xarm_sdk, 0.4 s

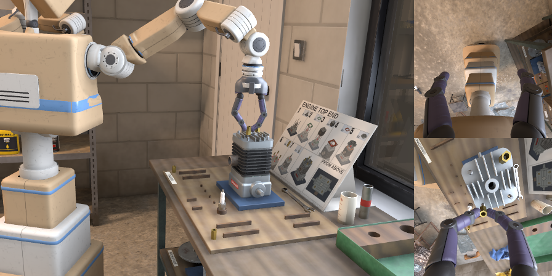R -57 -721 250, 0 0 -100, 10 -100 0, 7, tips 0 -12 146, 0 12 146. L 282 -30 212, 0 0 -100, 0 -100 0, 126, tips 0 75 146, 0 -74 147. Base. Camera -1214 -787 529, 95 15 -27, 17 -98 4
right.set_servo_cartesian([-57.0, -721.5, 249.8, 179.8, 0.1, 5.5])
right.set_gripper_position(50)
right.move_thumb(0.0, -11.8, 145.5)
right.move_index(0.0, 12.2, 146.3)
left.set_servo_cartesian([282.3, -29.7, 212.3, -179.9, 0.1, 0.0])
left.set_gripper_position(850)
left.move_thumb(0.0, 74.6, 146.0)
left.move_index(0.0, -74.0, 146.6)
base.move(0.0, 0.0, 0.0)

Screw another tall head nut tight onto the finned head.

right.set_servo_cartesian([-57.2, -721.4, 239.5, 180.1, -0.3, 5.5])
right.set_gripper_position(0)
right.move_thumb(0.0, 0.5, 140.1)
right.move_index(0.0, -6.5, 137.5)
base.move(0.2, 0.1, 0.0)
